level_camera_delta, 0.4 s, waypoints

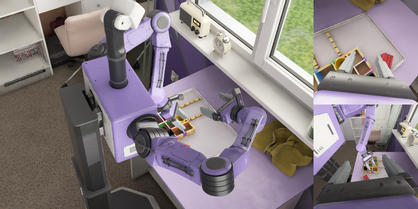R 233 1091 1029, -58 37 73, 75 -11 65, 94. L 146 1419 1211, 65 75 -13, -20 1 -98, 59. Base. Camera 2276, 1 73 68, 100 -1 0

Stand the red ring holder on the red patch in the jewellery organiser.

R500500500 L503516405500526503500 B500500500
